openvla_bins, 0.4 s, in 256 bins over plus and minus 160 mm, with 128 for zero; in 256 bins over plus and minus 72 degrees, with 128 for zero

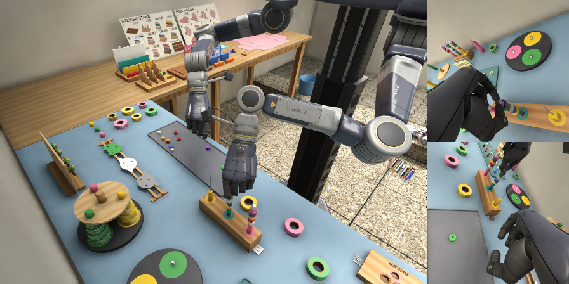R -31 -23 843, 0 80 59, 6 59 -80, 11, tips 17 28 106, 18 65 108, 7 43 74, -10 40 66, -21 39 60. L 46 130 646, -1 81 59, 25 -57 78, 1, tips 19 -35 106, 18 -57 108, 7 -44 63, -10 -41 57, -22 -41 51. Base. Camera 1444, 0 -79 -62

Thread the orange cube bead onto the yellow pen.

129 128 128 128 128 128 29 128 128 128 128 128 128 128 128 128 128 128 128 128 128 128 127 128 127 128 190 177 0 128 128 128 128 128 128 128 128 128 128 128 128 128 128 128 128 128 128
